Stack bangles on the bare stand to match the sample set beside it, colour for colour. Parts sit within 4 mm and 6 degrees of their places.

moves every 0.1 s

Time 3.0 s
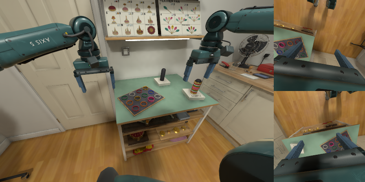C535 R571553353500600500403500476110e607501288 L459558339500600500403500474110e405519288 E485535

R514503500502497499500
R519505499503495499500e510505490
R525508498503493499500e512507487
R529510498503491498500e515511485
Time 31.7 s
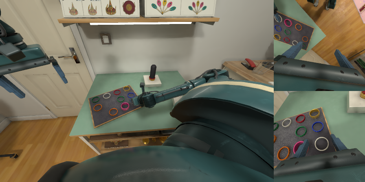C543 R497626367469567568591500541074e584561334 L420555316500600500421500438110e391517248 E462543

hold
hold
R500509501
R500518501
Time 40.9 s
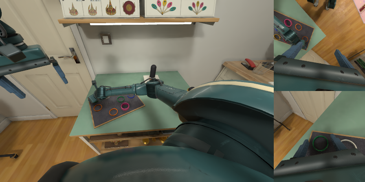C543 R418632376443567547564500577074e521577340 L420555316500600500421500438110e391517248 E462543

R500514500
R500510500
R500504500
hold
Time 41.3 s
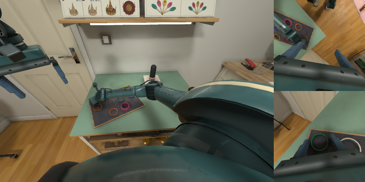C543 R418636376443567547564500577074e521579338 L420555316500600500421500438110e391517248 E462543

hold
R500500500500500500480
hold
hold
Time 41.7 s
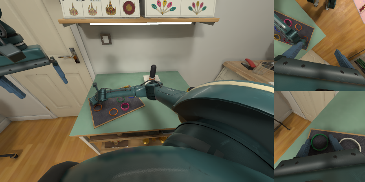C543 R418636376443567547564500577059e521579338 L420555316500600500421500438110e391517248 E462543

hold
hold
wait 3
R501488500
R503475501
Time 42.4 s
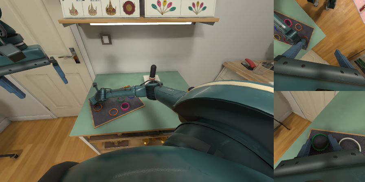C543 R418635375443567547564500577058e521578339 L420555316500600500421500438110e391517248 E462543

R510465505
R519464510500501500500
R531468517500506500500
R540475522500511500500
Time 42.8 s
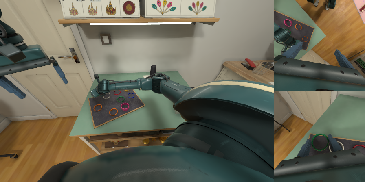C543 R425621379445567549567500575058e530572344 L420555316500600500421500438110e391517248 E462543

R547480525500512500500
R549482527500511500500
R552482528500511500500
R551482527500511500500
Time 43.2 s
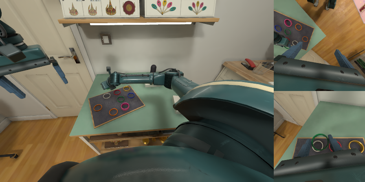C543 R446612390453567558578500562058e545567346 L420555316500600500421500438110e391517248 E462543

R550482526500511500500
R550482527500511500500
R551481528500511499500
R552482527500511499500
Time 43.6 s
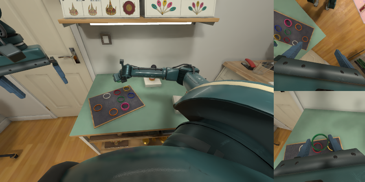C543 R467605401464567565587500549058e560562345 L420555316500600500421500438110e391517248 E462543

R551481527500510500500
R551482527500510500500
R551482527500511500500
R552482527500512500500
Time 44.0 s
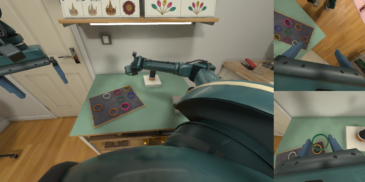C543 R489597413474567570594500535058e572556343 L420555316500600500421500438110e391517248 E462543

R552484527500513500500
R553486527500513500500
R553489527500512500500
R553492528500510500500
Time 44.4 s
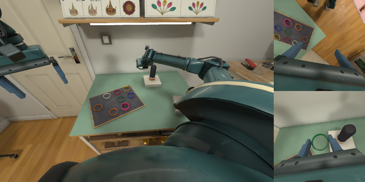C543 R512591424487567573598500518058e580552339 L420555316500600500421500438110e391517248 E462543

R552496527500509500500
R551500526500509500500
R543502522500508500500
R531502516500506500500
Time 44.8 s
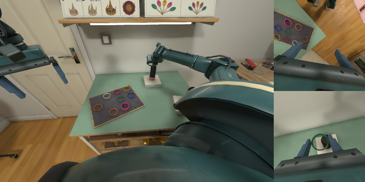C543 R532590434496567574600500506058e584550337 L420555316500600500421500438110e391517248 E462543

R517501508
hold
hold
R499499500
R499501500
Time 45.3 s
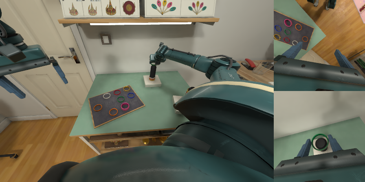C543 R536590436498567574600500503058e584550336 L420555316500600500421500438110e391517248 E462543

R499510501
R500520501
R500527500
R500532500
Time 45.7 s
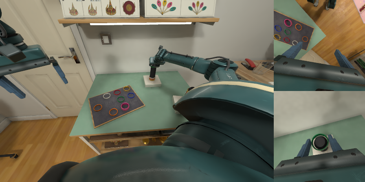C543 R536597436498567574600500503058e584552337 L420555316500600500421500438110e391517248 E462543

R500539500e494508503
R500544500
R500542500
R500536500
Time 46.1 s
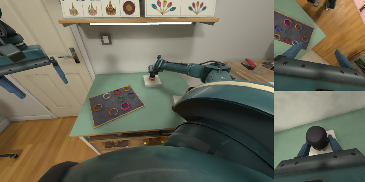C543 R536614436498567574600500503058e581556338 L420555316500600500421500438110e391517248 E462543

R500525500
R500514500500501500512
R500506500
R500501500500500500500
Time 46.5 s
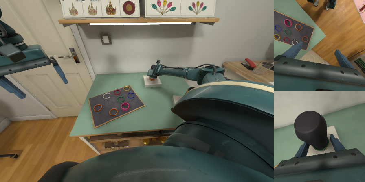C543 R536621436498567574600500502070e579559338 L420555316500600500421500438110e391517248 E462543

R500500500
hold
hold
R500494489500500500504
R501487478500499500500
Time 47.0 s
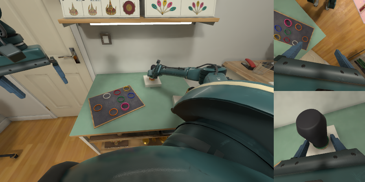C543 R536620433498567574600500503074e580558337 L420556316500600500421500438110e391517248 E462543

R502481468500498500500
R500480462500498500500
R489483461500496500500
R477489462500493500500
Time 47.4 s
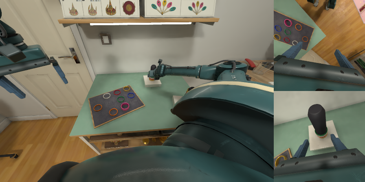C543 R533612419494567574600500508074e590551332 L420555316500600500421500438110e391517248 E462543

R462497466499491500500
R452503469499489500500
R447505470500488500500
R448505470500488500500
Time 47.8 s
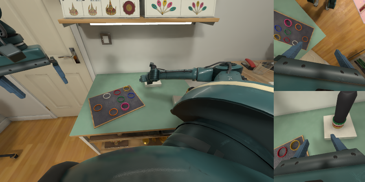C543 R517613407484567573598500521074e588553333 L420556316500600500421500438110e391517248 E462543

R447505470500487500500
R446506470500487500500e479512512
R448506470500488500500
R447505469500488500500
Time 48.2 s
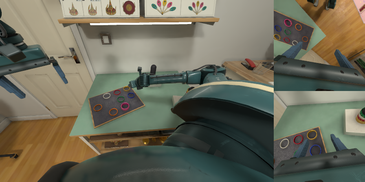C543 R491615393470567568592500540074e580559337 L420555316500600500421500438110e391517248 E462543

R448506469500487500500
R448506469500487500500
R449506470500488500500
R448505470500488500500
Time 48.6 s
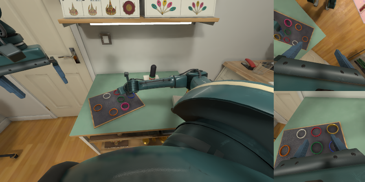C543 R469618380459567562583500556074e568566341 L420555316500600500421500438110e391517248 E462543

R447505469500487500500
R448506469500486500500
R451507470500486500500
R452509471500487500500
